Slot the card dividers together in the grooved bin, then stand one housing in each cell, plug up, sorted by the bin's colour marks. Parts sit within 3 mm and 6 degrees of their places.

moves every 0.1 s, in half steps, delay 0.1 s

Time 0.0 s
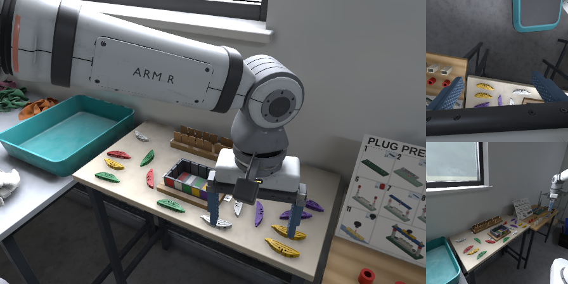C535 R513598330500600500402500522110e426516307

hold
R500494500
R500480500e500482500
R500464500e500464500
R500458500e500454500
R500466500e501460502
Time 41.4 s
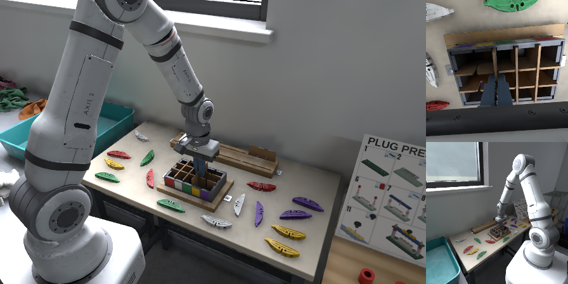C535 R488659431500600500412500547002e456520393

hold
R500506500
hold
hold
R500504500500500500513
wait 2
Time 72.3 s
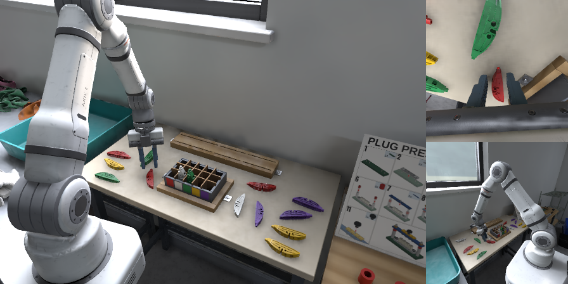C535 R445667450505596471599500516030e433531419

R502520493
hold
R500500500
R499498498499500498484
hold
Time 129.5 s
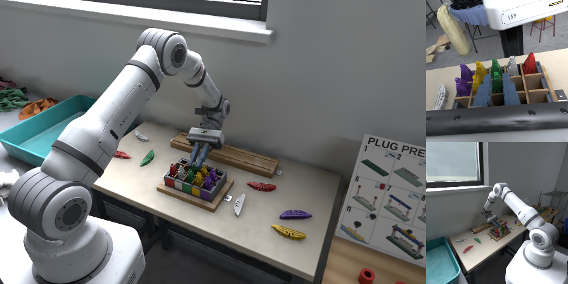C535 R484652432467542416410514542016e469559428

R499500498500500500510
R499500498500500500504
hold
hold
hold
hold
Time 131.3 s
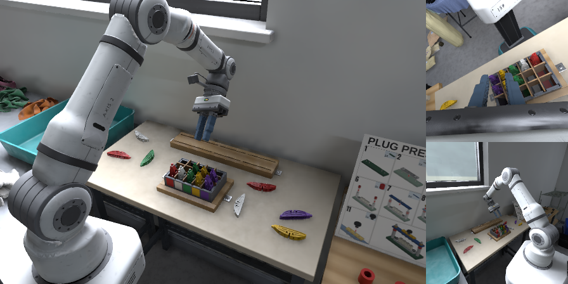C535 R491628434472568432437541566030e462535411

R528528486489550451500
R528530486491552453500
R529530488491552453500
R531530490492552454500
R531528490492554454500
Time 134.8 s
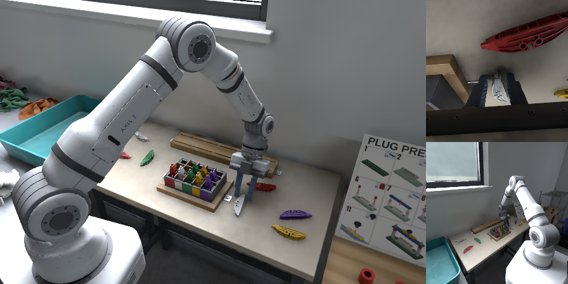C535 R521671418480590462589500454029e485546403

hold
hold
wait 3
R497472500500498500504
R496444501501494502500
R485418505503476510500
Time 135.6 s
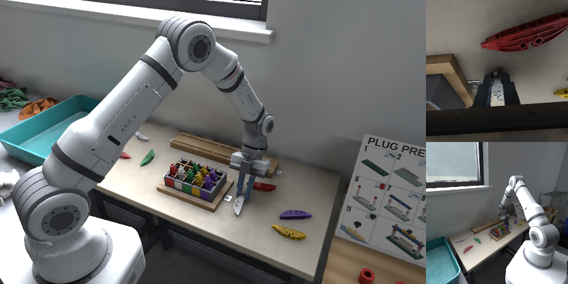C535 R521669418480590462589500454017e484545403

R475412508504458520500
R468424512504446529500
R465446512503440531500
R464464513505438533500
R464468513506438534500
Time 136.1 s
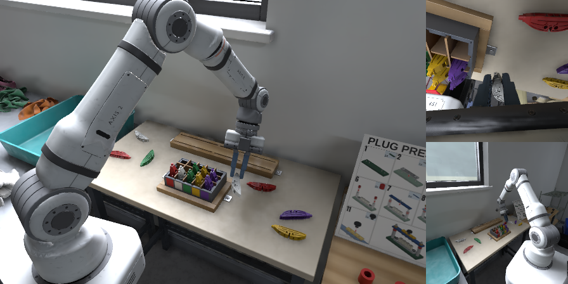C535 R514650420479588457598518490016e475535400

R464468513507438536500
R464468513507440536500
R464468513506440537500
R465468514506440537500
R465468514507442539500
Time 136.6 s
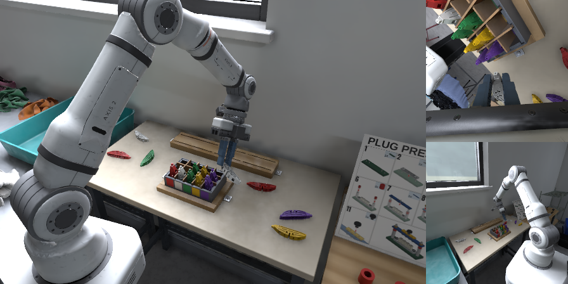C535 R505642424478584450578546542016e469532402

R464468513508442540500
R464468513507444542500
R464466513507444542500
R465466514508444543500
R465468512509444545500
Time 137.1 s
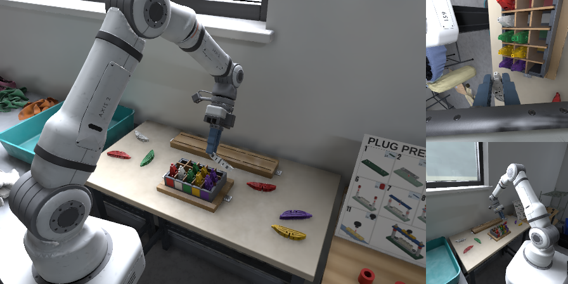C535 R496633427476579443527562574016e463530404

R465468512508446546500
R464468513508448546500
R464468513509448547500
R464466513509448547500
R464468513509448547500
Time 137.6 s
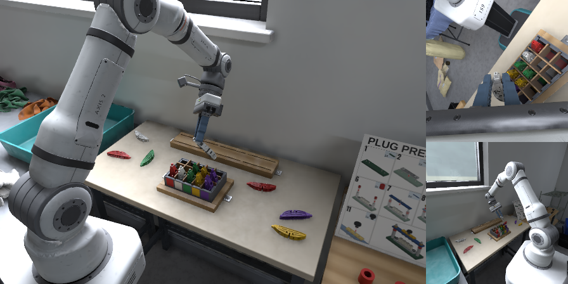C535 R486625430475573437464554576016e458528405

R465472514509450547500
R468488512505456549500
R471510509501462547500
R477542507494472539500
R484564503488482529500
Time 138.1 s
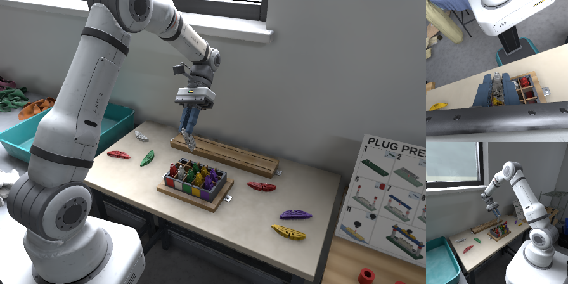C535 R478621433473565429419524554016e454529409

R493566501489490518500
R497554500489496509500
R499528498
R499510498
hold
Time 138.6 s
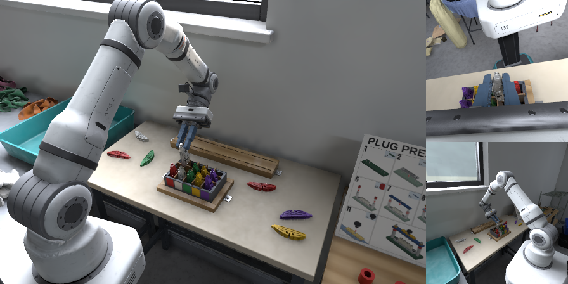C535 R475634434470554421412516544016e459540419

hold
R503512503497500503500
R504526505493500504500
R507538508487500506500
R505540509485500507500
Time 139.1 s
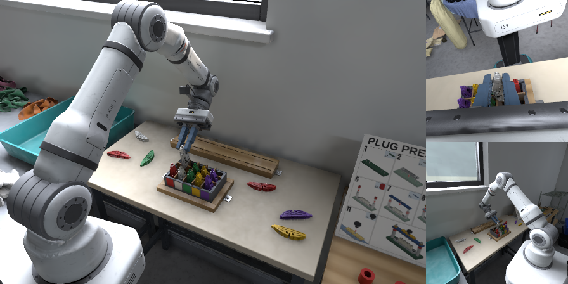C535 R476637434470552420412516544016e460543421

R505542509488500508500
R504542507491500505500
R503540503
R500536500498500501500
R499526498
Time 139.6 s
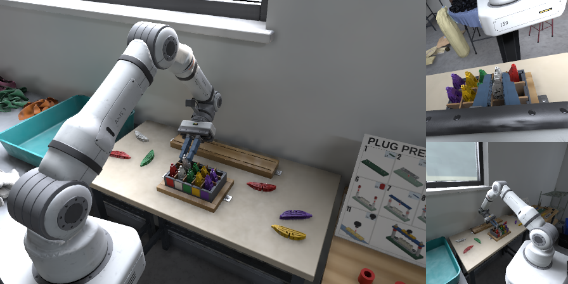C535 R477647436467542415411516542016e464556429

R500518500
hold
R500502500
hold
hold
R500500500500500500510
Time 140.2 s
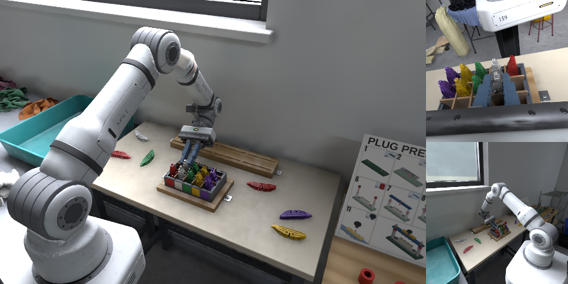C535 R477652436467542415411515542016e465559430

R500500500500500500504
hold
hold
hold
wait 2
R500474500506500498500
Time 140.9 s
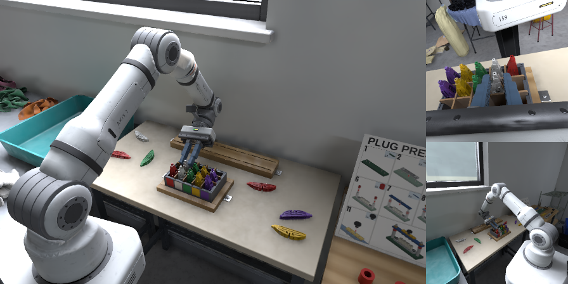C535 R477652436467542415411515542020e465559430

R501444504510500494500
R504410507516500491500
R505390509522500489500
R512378511527502485500
R518378508527506477510
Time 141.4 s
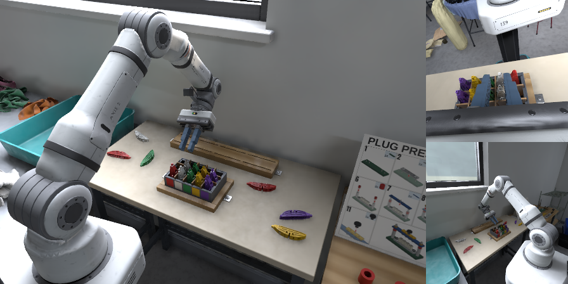C535 R478636438470553421412515544020e460544422

R531400508528512462500
R544432505529520451500
R554488498524528445500
R560538493518536445500
R563570493515540444500
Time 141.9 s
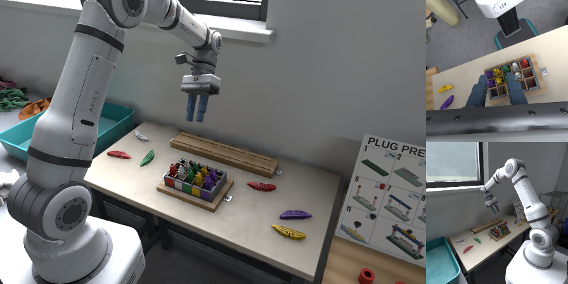C535 R486615439484579441427531561030e453525404

R564576492518540445500
R563576491521542445500
R563574491524542448500
R564576492525544449500
R563574491529544451500
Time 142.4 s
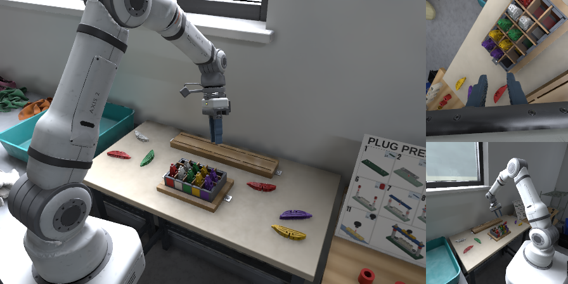C535 R503634437507590458474542587030e456525401

R563574491532544454500
R562574492533544456500
R562572492534544460500
R556568491532538464500
R543556492526528475500
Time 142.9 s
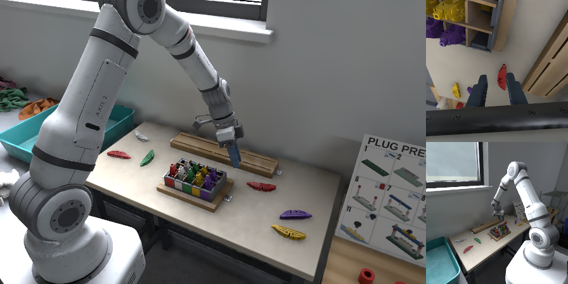C535 R519653436530592476524517596030e462528402

R529544494517516486500
R515524495
R506508498502502496500
hold
R500498500500500500500
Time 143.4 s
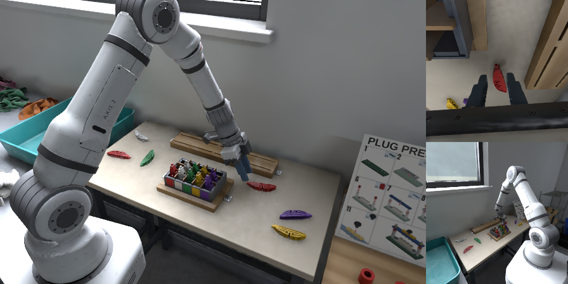C535 R526663434539591484539500592030e467533404

hold
hold
R507518496
R516538494
R519544491
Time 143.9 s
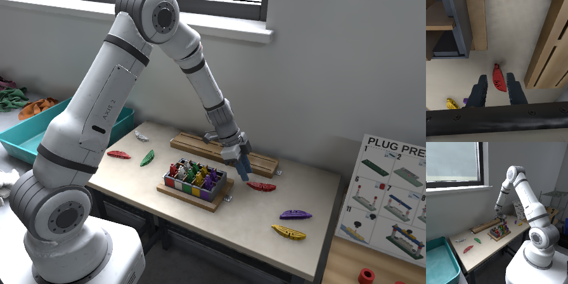C535 R526663434539591484539500592030e468533404

R515534493
R506518495
hold
R500500500
R500500500500498500483
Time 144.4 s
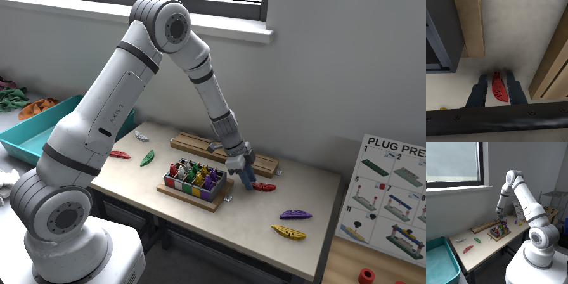C535 R529671433539591484539500592030e472538406

hold
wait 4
R500500500500500500496
hold
hold
R490476501495496504504
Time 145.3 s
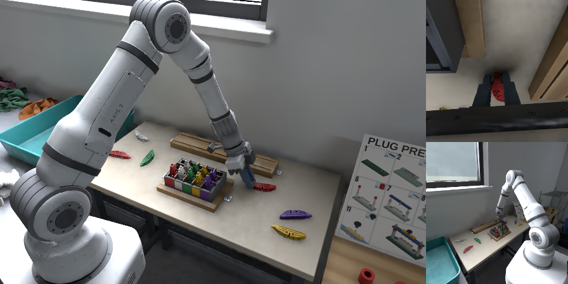C535 R530671433539591484538500593017e473538406

R477450501489490509500
R456430504477476520500
R436426505468466530500
R421422510464458541500
R414420508464454547500
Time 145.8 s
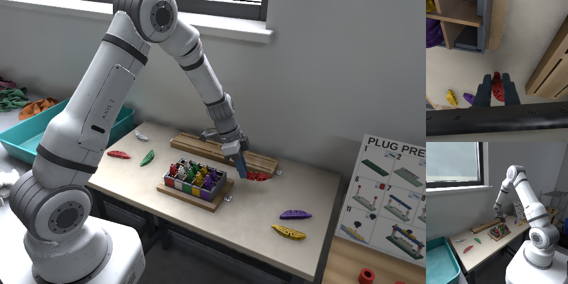C535 R521658433531592476522517596017e465531403

R412418508466452550500
R413418509468454551500
R413418509469454553500
R413418509473456555500
R412418508476456558500
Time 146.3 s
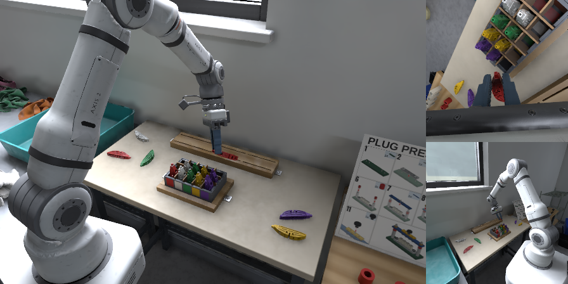C535 R499638435506590456470543585017e455525402

R414418508478458561500
R416422509481460561500
R420434508481464561500
R430476505480470557500
R444524503476478549500
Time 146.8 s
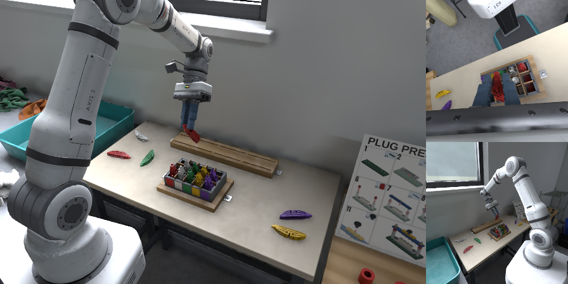C535 R477618437482576438423528557017e450524404

R464560502476488537500
R482574500480494523500
R493570498485498513500
R497556497490500506500
R499532498494500502500
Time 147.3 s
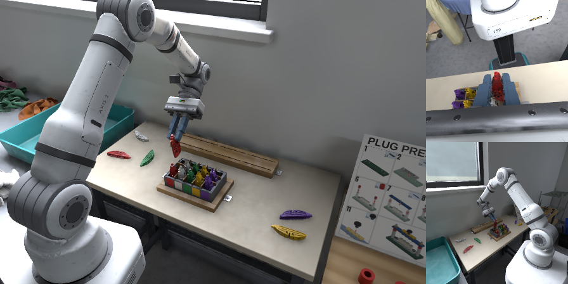C535 R469630437470556423411513544017e454537418

hold
hold
R500500500
R501502502
R503514503496500498500
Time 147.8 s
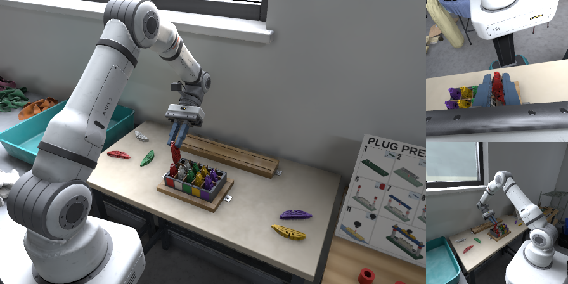C535 R469634437469554422411513544017e455540421

R504526505492500499500
R504536507485500505500
R505538509484500509500
R505542509488500508500
R504542507491500505500
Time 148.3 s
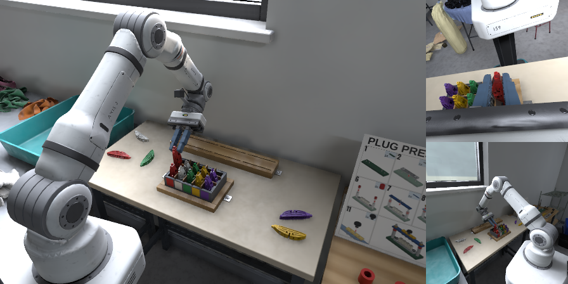C535 R469641439468546417411515543017e458549427

R501540502
R500536500
R500526500
R500518500
hold
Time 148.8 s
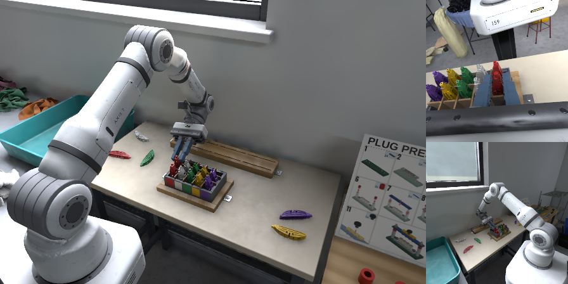C535 R470651439467541415411515542017e461558432

hold
R500500500
hold
R500500500500500500510
R500500500500500500504
hold
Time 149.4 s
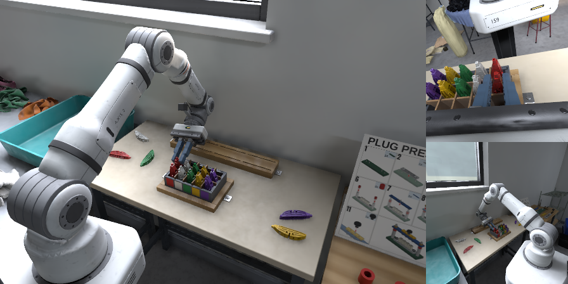C535 R470652440467542415411515542018e461559432

hold
hold
hold
hold
hold
R501474502504500499500
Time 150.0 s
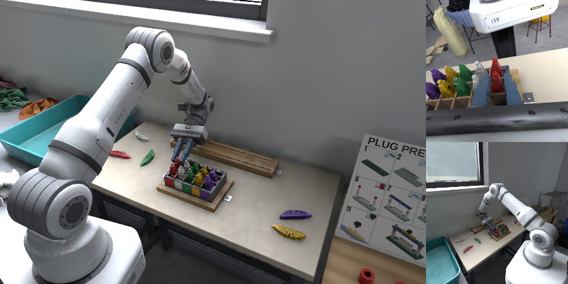C535 R470652440467542415411515542021e461559432

R502446506512500495500
R505412509520500493500
R509392508526498493500
R522380505534494497500
R536388496539486503519
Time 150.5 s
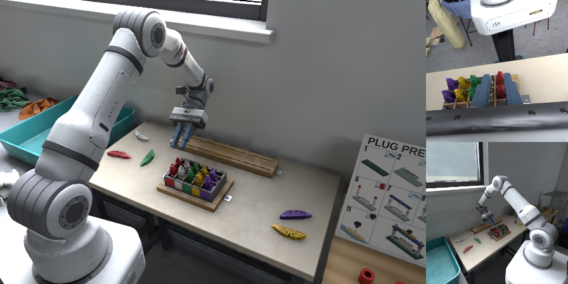C535 R471636441469553421411512544021e457544424

R557426480544474512500
R575470467545462522500
R587508457543454526500
R590528451542450527500
R589538450538446526500
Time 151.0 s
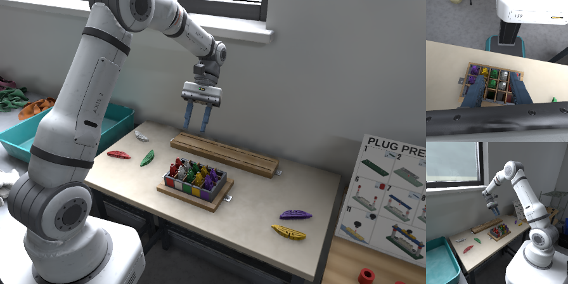C535 R487621436477577440403486520040e456527405

R590540451537444524500
R590540451537442521500
R590538451537442518500
R589536450534440515500
R589536453535438513500
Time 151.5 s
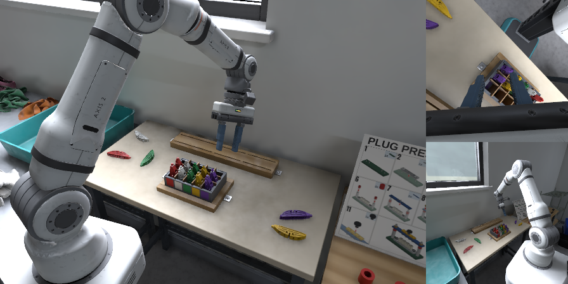C535 R510631424483590459412467465040e465525394

R589538453532436509500
R590538451531436508500
R590536451530436504500
R590536451530434501500
R589538453528434499500
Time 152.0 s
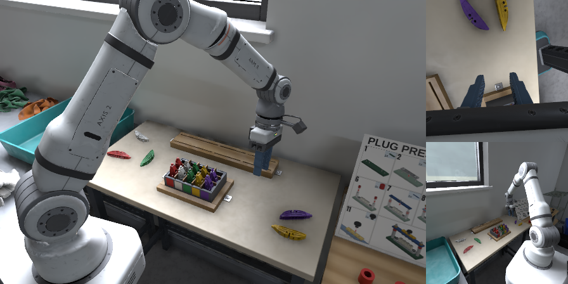C535 R534641412492597479449478417040e475527385

R586544455526436496500
R575560462522444495500
R558574469516456494500
R532572483510474497500
R513558494504488499500
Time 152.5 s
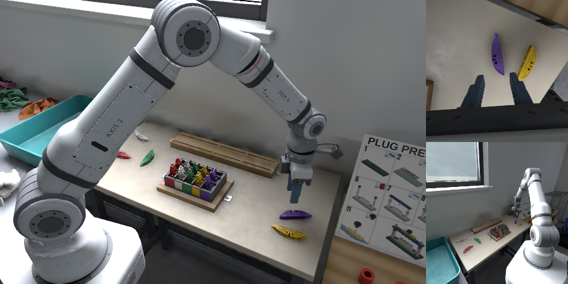C535 R554655401499600498497498400040e488535378

R502532499
hold
hold
hold
hold
hold
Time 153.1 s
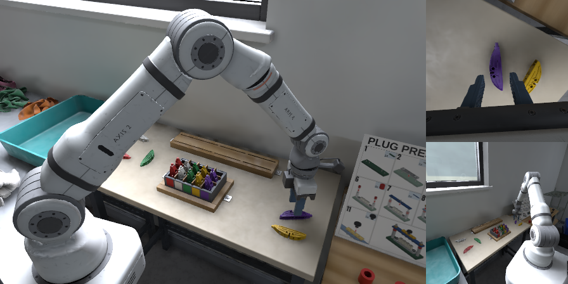C535 R556663400500600500503500400040e492539378

R501520502
R503540503
R503548503
R501538502
R500520500
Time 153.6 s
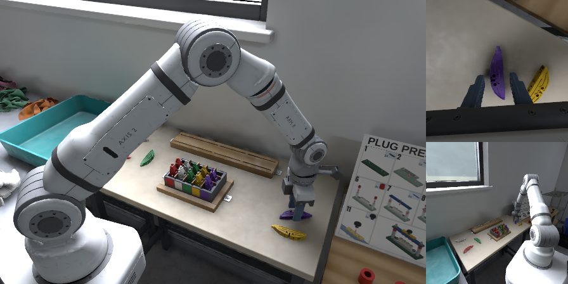C535 R556670401500600500503500400040e495543379

hold
hold
R499500498500500500480
hold
hold
hold
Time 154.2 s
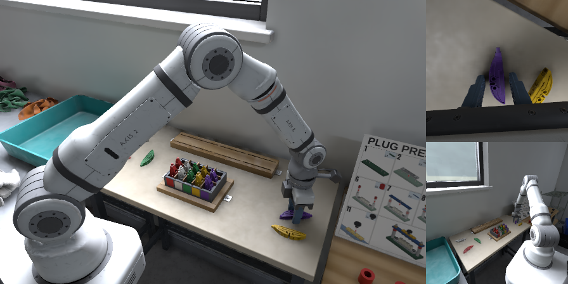C535 R556672401500600500503500400038e496544379

hold
hold
hold
R500498500500500500496
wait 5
R485480507
R465462514
R428462530
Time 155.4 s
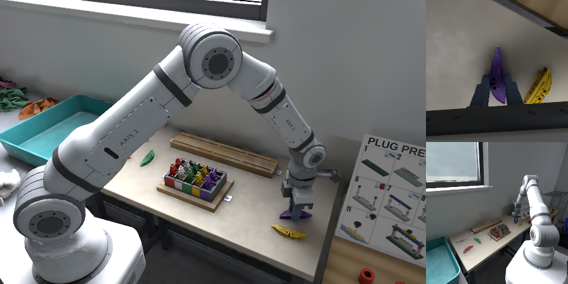C535 R556671401500600500503500400022e495543379

R399482542
R394502546
R409516539
R443528523
R475532511
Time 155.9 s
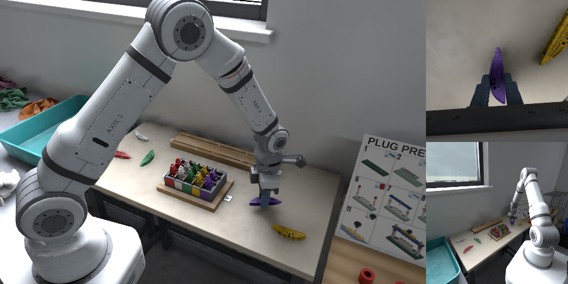C535 R533667410500600500503500400022e483533385

R493522504
hold
hold
hold
R502500499500500500513
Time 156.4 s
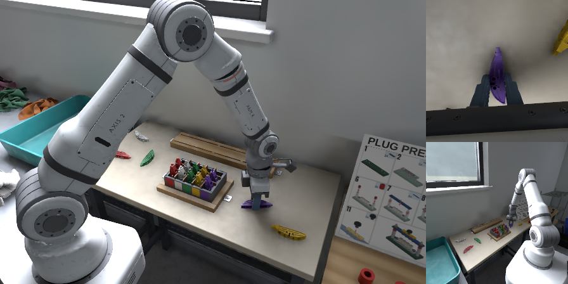C535 R529671411500600500503500400022e484535387

hold
R500500500
hold
hold
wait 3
R502476499
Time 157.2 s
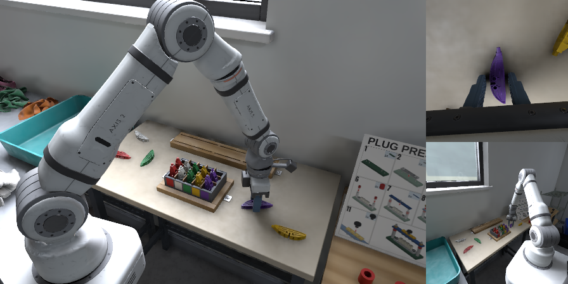C535 R530671411500600500503500400035e484535387

R506456498501504504500
R523454493505514522500
R542468490508526540495
R556478491508532549500
R552484493505532549500
